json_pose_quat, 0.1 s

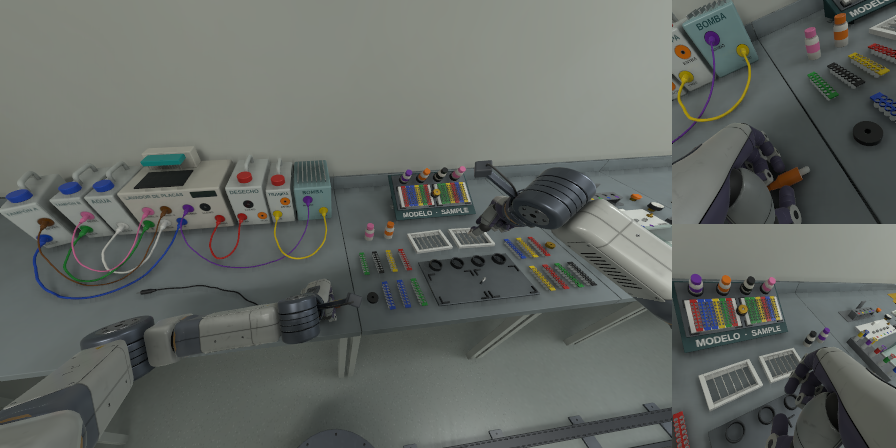R 530 -342 196, 19 22 -96, 74 -67 -1, 13, tips 17 27 106, 17 67 108, 6 44 74, -10 40 66, -21 39 59. L 426 9 0, 3 -29 -96, -99 -12 0, 7, tips 17 -31 107, 18 -63 108, 6 -43 74, -10 -40 66, -22 -39 60. Base. Head 0 43. Camera 133 0 581, 73 0 -68, 0 -100 0
{"right": {"position": [0.530, -0.342, 0.196], "rotation": [0.061, -0.905, -0.400, -0.132], "gripper": 0.013, "thumb": [0.017, 0.027, 0.106], "index": [0.017, 0.067, 0.108], "middle": [0.006, 0.044, 0.074], "ring": [-0.010, 0.040, 0.066], "little": [-0.021, 0.039, 0.059]}, "left": {"position": [0.426, 0.009, 0.000], "rotation": [0.098, 0.741, -0.656, 0.110], "gripper": 0.007, "thumb": [0.017, -0.031, 0.107], "index": [0.018, -0.063, 0.108], "middle": [0.006, -0.043, 0.074], "ring": [-0.010, -0.040, 0.066], "little": [-0.022, -0.039, 0.060]}, "base": [0.000, 0.000, 0.000], "head": [0.000, 0.750]}

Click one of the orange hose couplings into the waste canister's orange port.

{"right": {"gripper": 0.014, "thumb": [0.017, 0.027, 0.107], "index": [0.017, 0.067, 0.107], "little": [-0.021, 0.040, 0.058]}, "left": {"gripper": 0.002, "thumb": [0.017, -0.035, 0.107], "index": [0.019, -0.057, 0.108], "ring": [-0.010, -0.040, 0.067], "little": [-0.021, -0.039, 0.060]}}
